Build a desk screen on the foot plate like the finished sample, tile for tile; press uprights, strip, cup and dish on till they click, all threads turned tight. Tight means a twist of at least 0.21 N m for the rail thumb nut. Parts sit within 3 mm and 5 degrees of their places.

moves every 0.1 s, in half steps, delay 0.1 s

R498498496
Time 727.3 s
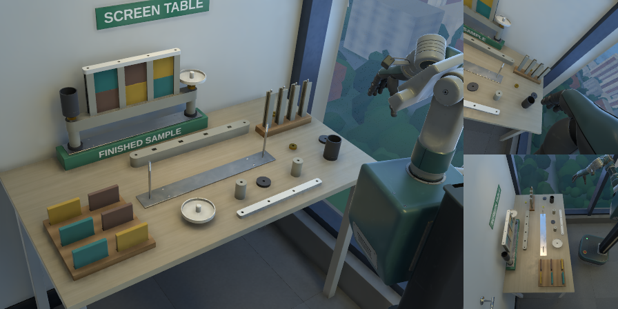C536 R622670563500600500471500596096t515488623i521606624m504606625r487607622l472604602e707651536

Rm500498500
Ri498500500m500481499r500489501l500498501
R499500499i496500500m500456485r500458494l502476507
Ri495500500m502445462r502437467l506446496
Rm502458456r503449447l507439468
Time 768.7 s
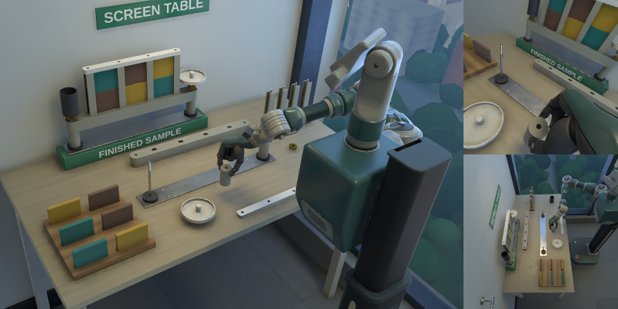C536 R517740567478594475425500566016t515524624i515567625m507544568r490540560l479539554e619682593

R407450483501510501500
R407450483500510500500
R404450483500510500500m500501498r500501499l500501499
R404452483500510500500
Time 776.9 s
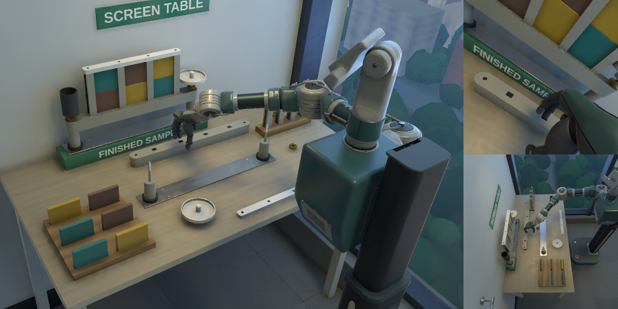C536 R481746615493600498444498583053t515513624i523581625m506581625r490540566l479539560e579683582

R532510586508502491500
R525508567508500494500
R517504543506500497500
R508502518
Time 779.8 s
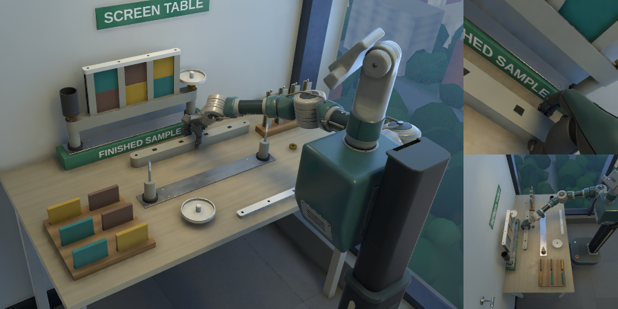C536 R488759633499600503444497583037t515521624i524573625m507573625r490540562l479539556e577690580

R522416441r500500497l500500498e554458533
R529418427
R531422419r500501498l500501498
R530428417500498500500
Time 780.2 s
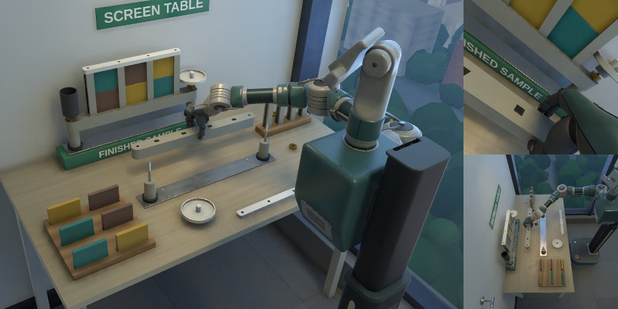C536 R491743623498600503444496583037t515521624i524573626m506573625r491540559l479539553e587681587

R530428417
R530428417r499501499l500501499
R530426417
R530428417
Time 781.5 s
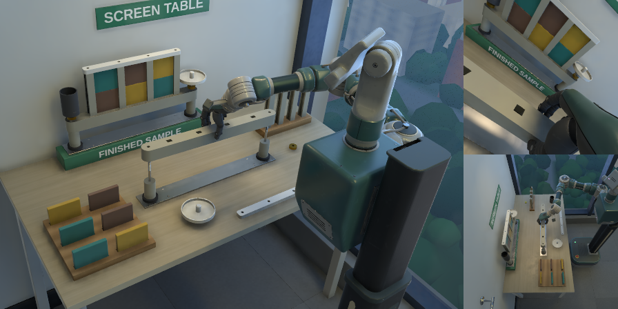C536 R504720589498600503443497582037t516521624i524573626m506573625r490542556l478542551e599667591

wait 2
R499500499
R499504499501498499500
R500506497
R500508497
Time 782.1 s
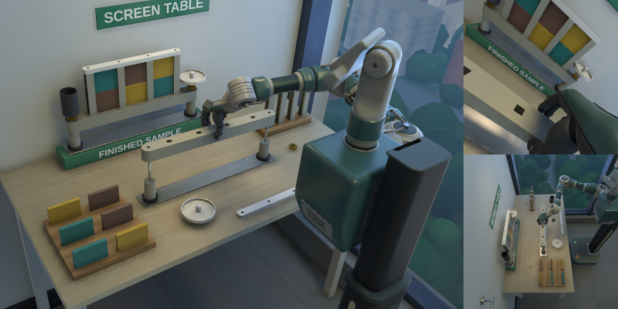C536 R504721590499600503443497582037t516521624i524573626m506573625r490542556l478542551e599667591

R500508497
R501508499
R501508496
R501510496
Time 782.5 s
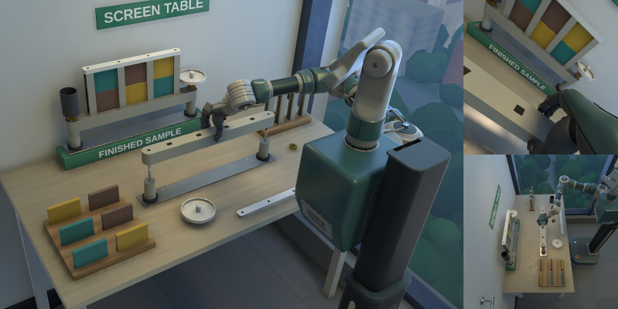C536 R504723590499600503442497582037t516521624i524573626m506573625r490542556l478542551e599668591

R500510497
R500508497
R500508497
R500508497
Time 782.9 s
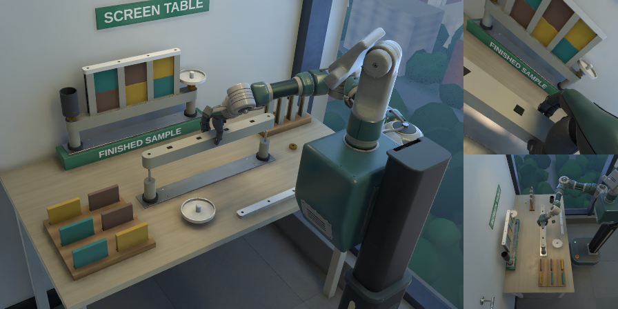C536 R504726590499600503442497582037t516521624i524573626m506573625r490542556l478542551e599670591

R500508497
R498508496
R498508496
R500508497t500520495r500501499
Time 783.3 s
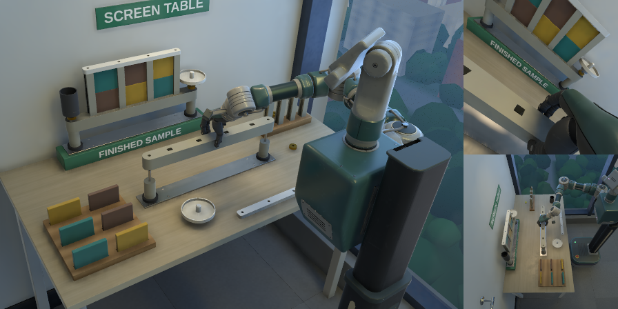C536 R504728590499600503442497582037t516521624i524573626m506573625r490542556l478542551e599671591

R501508499
R501508499
R500508497
R500508497
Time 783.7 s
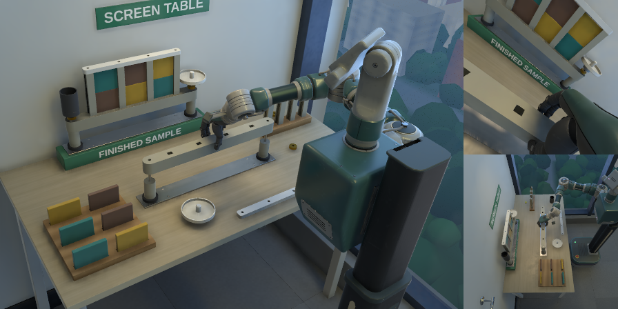C536 R504731590499600503442497582037t515521624i524572626m506573625r490543556l478542551e599672591

R500508497
hold
hold
hold
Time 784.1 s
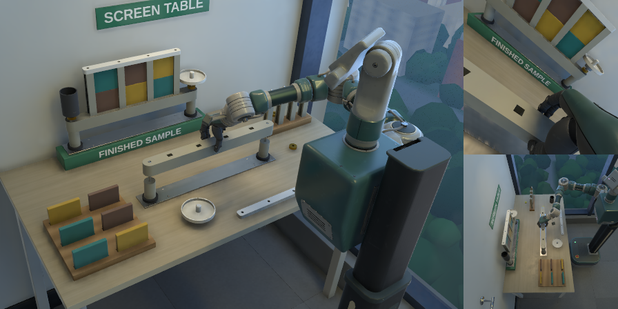C536 R504732590499600503442497582037t515521624i524572626m506573625r490543555l478542551e599673591

hold
R500516497
R500536497
R500540497
R500528497
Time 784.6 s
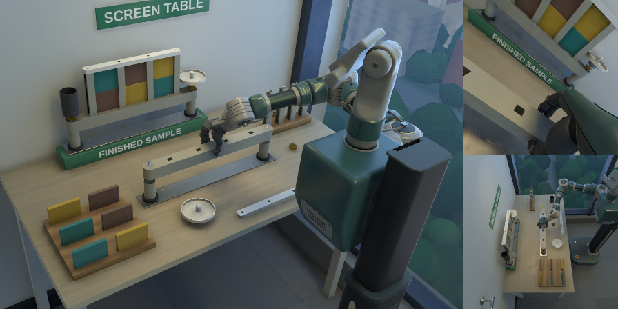C536 R504738590499600503442497582037t515521624i524572626m506573625r490543555l478542551e598675591

R501514496
hold
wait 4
R499494499
hold
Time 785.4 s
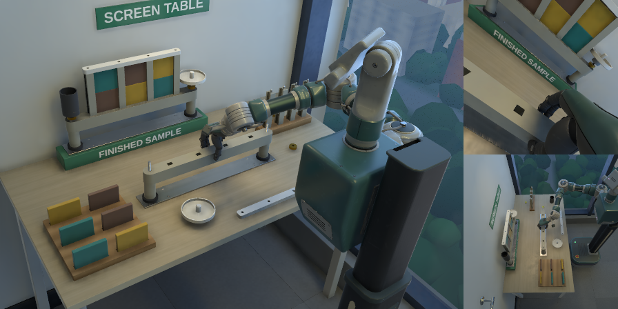C536 R505741590499600503442497582037t515521624i524572626m506573625r490543555l478542551e598678591

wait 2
Rt501515497i499492498m500493498
Rt500505499i500497499m500497499
R500494497t500499500i500501500m500501500
R501492496t500499500i500501500
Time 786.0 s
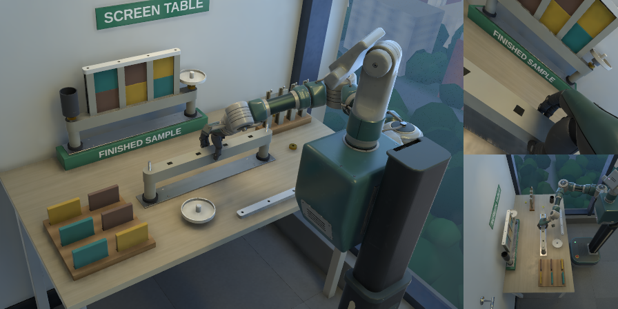C536 R504740590499600503442497582038t515520624i524573625m506573625r490543555l478542551e598678590

R501480496t500499500i500502500m500502500
R501468499t500504500i500498500m500498500r500497511l501497509
R509444505t501510499i500494499m500495499r500498509l501497508
R522428515t501518497i499491499m500491498r500499504l501499504
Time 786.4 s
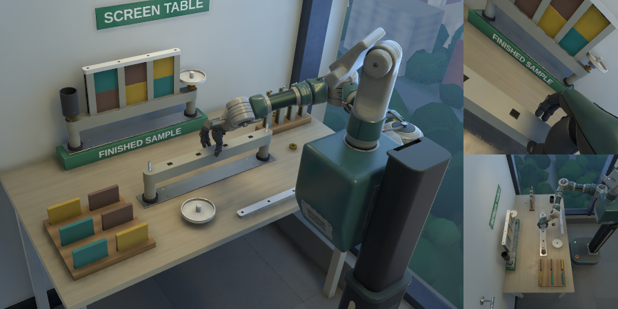C536 R505736590499600503442496582041t515519624i524574625m506574625r490542557l478541552e598675591

R551444533t500499500i500501500m500501500r500500502l500500502
R579478550499500499500m500503501r500500502
R574500549r500500502
R539502525i500501500r500500502l500500501
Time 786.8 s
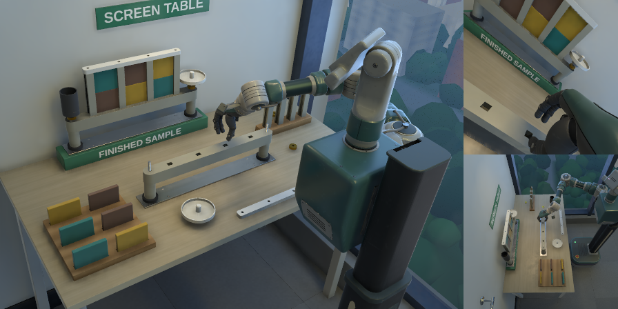C536 R515726596499600503442497582031t515525624i523571625m506571625r490540565l479539559e610670593

Rr500500501
hold
R506498503
R526498516
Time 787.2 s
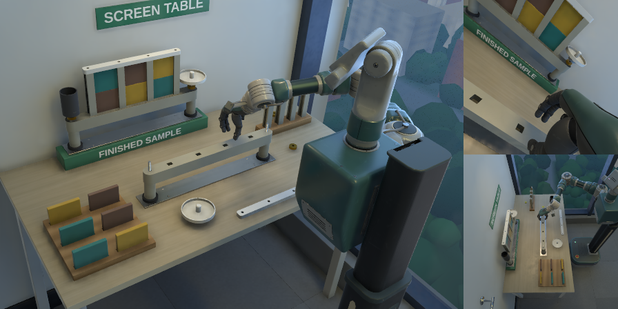C536 R519727600499600503442497582036t515521624i524572625m506572625r490540566l479539560e616670593

R548496531
R570496545
R582494556
R589496560
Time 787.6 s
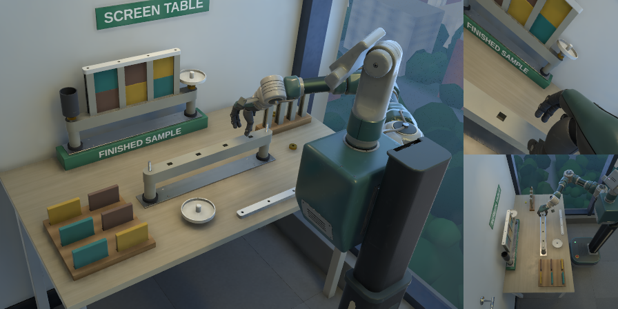C536 R531726608499600503442497582036t515521624i524572625m506572625r490540566l479539560e626670593

R589496560499500499500
R589496560
R588494561
R589494560
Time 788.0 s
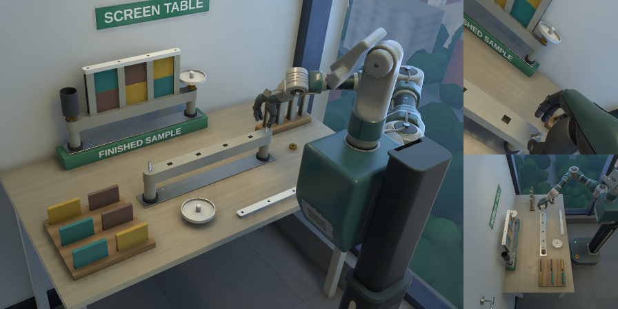C536 R550725621500600502442498582036t515521624i524572625m506572625r490540566l479539560e645670589

R589498560
R589508560
R583526557499502499500e546504477
R571550549e533508482
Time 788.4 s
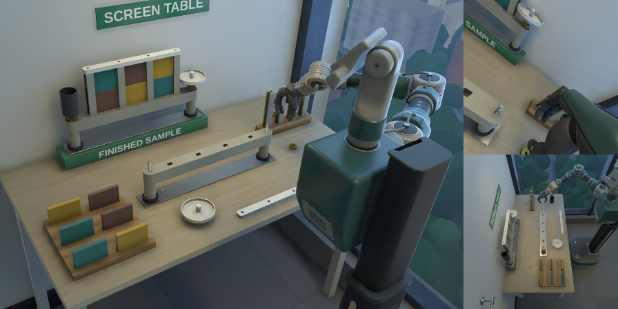C536 R567726632500600502442498582036t515521624i524572625m506572625r490540566l479539560e659670583

R555574537e519518488
R535590521e507522495
R519590509
R507572501
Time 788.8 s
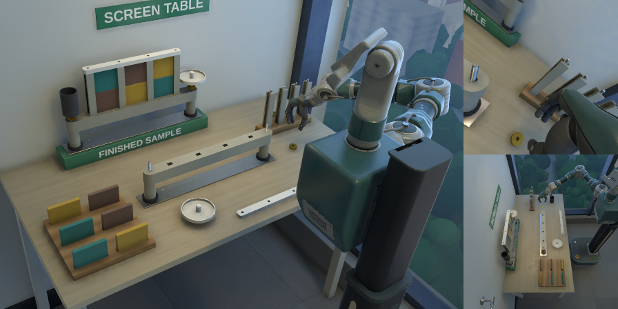C536 R579743641500600501443500582036t515521624i524572625m506572625r490540566l479539560e663673581

R501550499
R498522496
R498506496
hold
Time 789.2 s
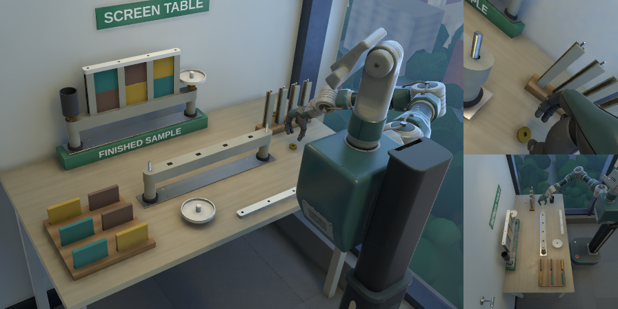C536 R580752641500600501443499582036t515521624i524572625m506572625r490540566l479539560e662677582

hold
R498514496
R497532494499500499500
R498544493
R498542496t500503500i500498500m500497500
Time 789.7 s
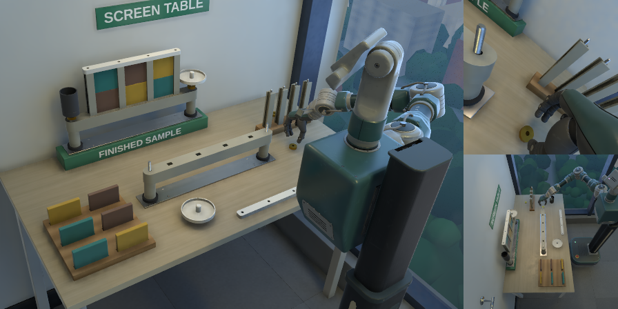C536 R580754641500600501443499582036t515521624i524572625m506572625r490540566l479539560e661678582

R498530496t500505500i500496500m500495500
R500518497t500505500i500496500m500495500
R500508497t500504500i500496500m500495500
R500504497t500499500i500496500m500495500
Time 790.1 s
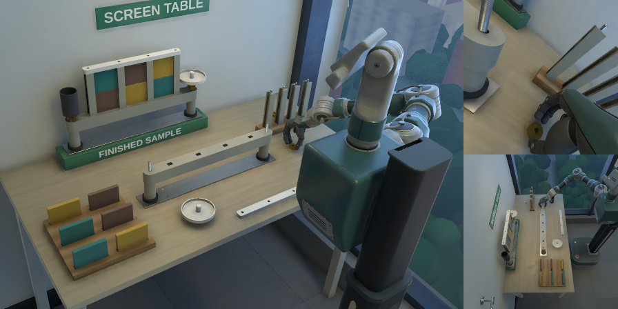C536 R580762641501600500443500582029t515525624i524569625m506568625r490540566l479539560e659680583

R500502497i500496500m500495500
R500502497i500496500m500500499
Ri500495500
R500500497i500495500m500502500
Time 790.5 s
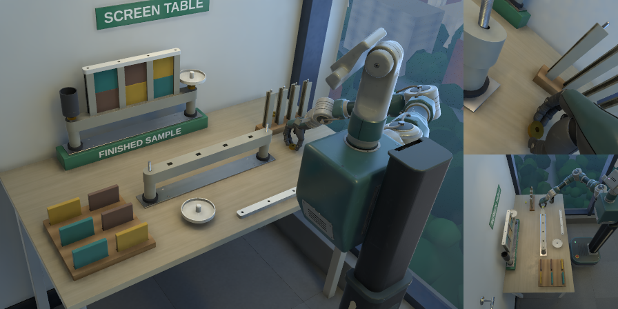C536 R580763641501600500443500582025t515524624i524565625m506564626r490540566l479539560e659681583

Rt500505500i500499500m500497500
Rt501511498i499499499m500494499r500500498l500500498
R500494497t501516496i499497498m500493497r500500497l501500497
R498472496t502513497i499494498m500495498
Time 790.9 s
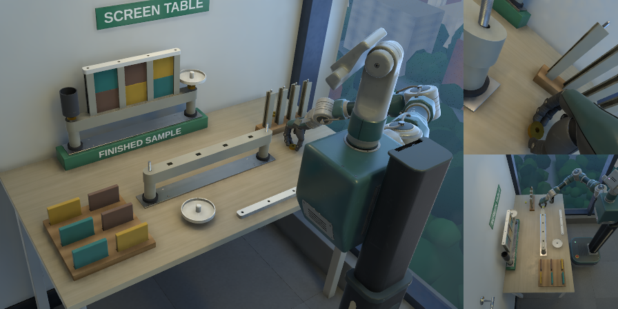C536 R580763641501600500443500582023t515525625i524563626m506563625r490540566l479539559e659681583

R494446495t501510498i499493498m500494498r500500497l501501497
R478420485t501508499m500495499r500500497
R464406475l500500498
R445406463t501511498r500500497l500500498
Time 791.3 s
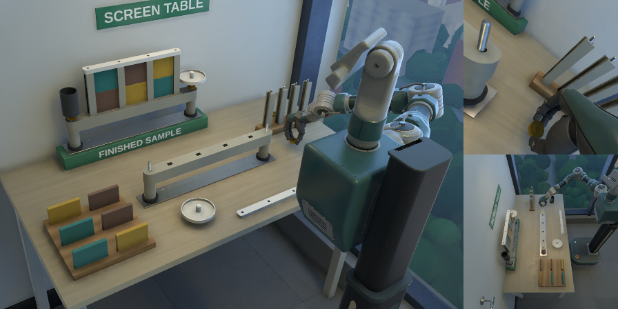C536 R578754640501600500443500582022t515526624i523563625m506562625r490540562l479540555e661678582

R434414456t501513497m500495498l500500498e475472515
R429420453t502514496i499493498r500501497l500501498
R429420453l500501498
R430422452m499494498r499501498
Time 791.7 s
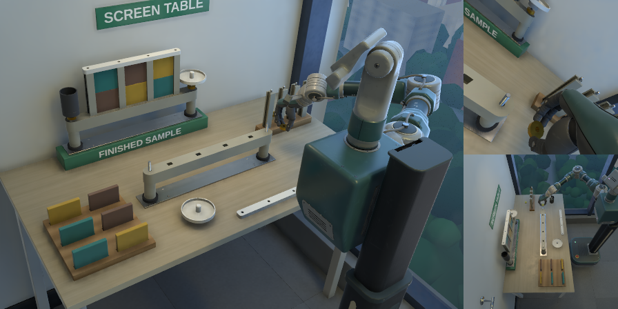C536 R565735632501600500443500582022t515526625i523563625m506562625r490540559l479540553e656672585

R434430456t501513497r499501498
R452462467
R469496477
R487510488
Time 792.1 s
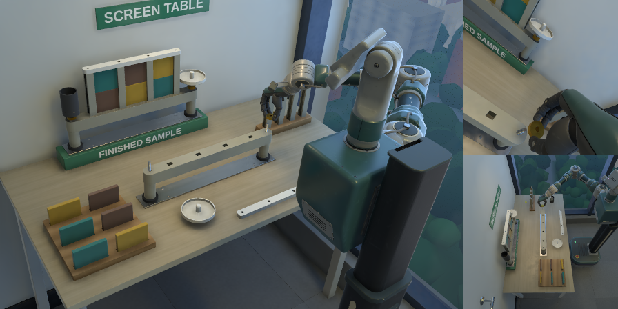C536 R552722623501600500443500582021t515526624i523563625m506562625r490542556l479541552e648668588

Rr500502499l500501499
Rt501509498i500495499m500497499
hold
R500500497
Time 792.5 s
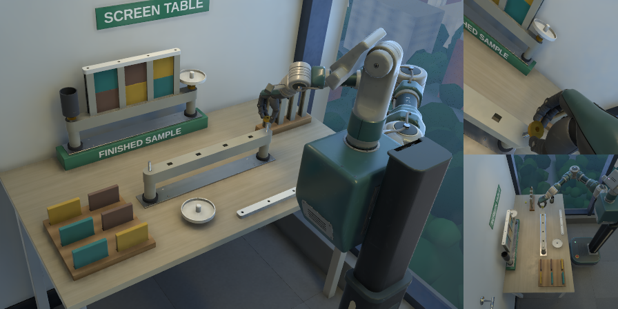C536 R551723622501600500443500582021t515526624i523563625m506561625r490543556l478542551e646669589

R500504497
R501508496501500499500
R501510496
R501510496
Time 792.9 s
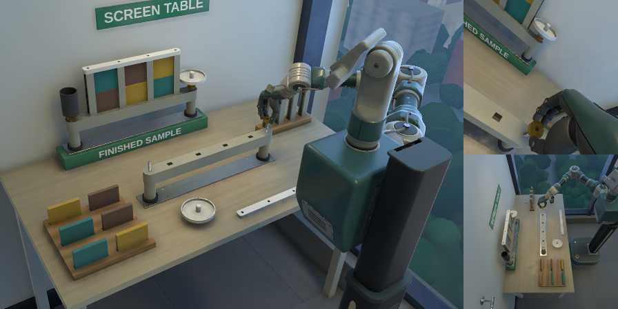C536 R551724622501600500443500582022t515526624i524564626m506562625r490543556l478542551e646669589

R500510497
R500510497
R500510497
R500510497
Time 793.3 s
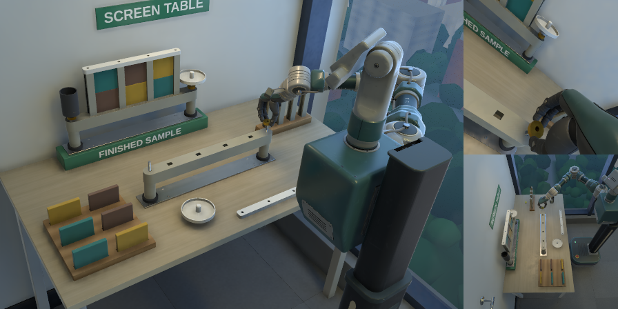C536 R551727622501600501443500582022t515526624i524564626m506562625r490543556l478542551e646670589

R500510497
R500510497
R500510497
R498512496
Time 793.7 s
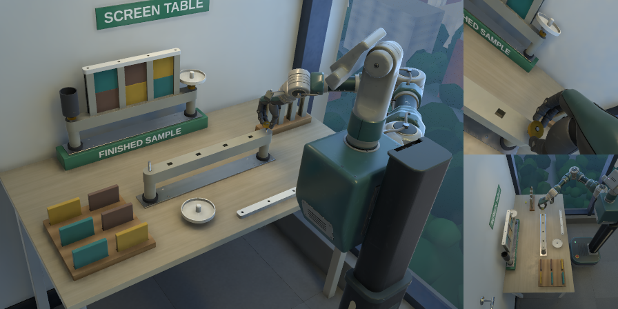C536 R551729622501600501443500582022t515526624i524564626m506562625r490543556l478542551e646671589

R498512496
R500510497
R500510497i498494498
R500508497
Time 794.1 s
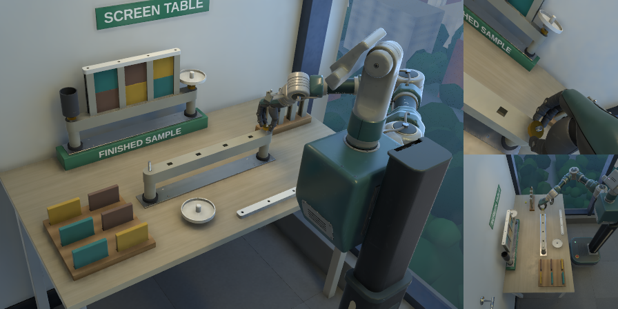C536 R551732622501600501443500582022t515526624i524564626m506562625r490543556l478542551e646672589

hold
hold
R497500494t501507499i499495499
R494502492t501503500i500498500m500499500
R484502485499500501500t500499500i500501500m500501500
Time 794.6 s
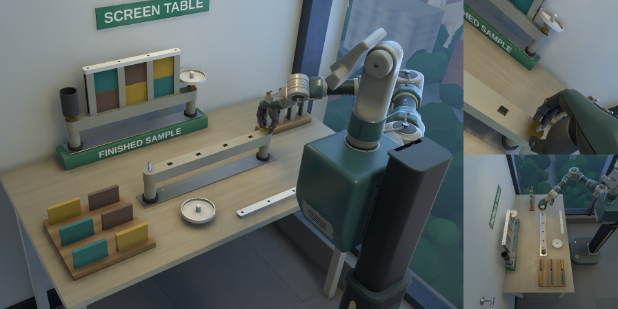C536 R551733622501600501443500582022t515526624i523564625m506562625r490543556l478542551e646673589

R474502478
R469500469t501498500i500502500m500501500
R481498464t501498500i500503500m500500499
R522498474t500496500i500506500m500505499r500499501l500500501
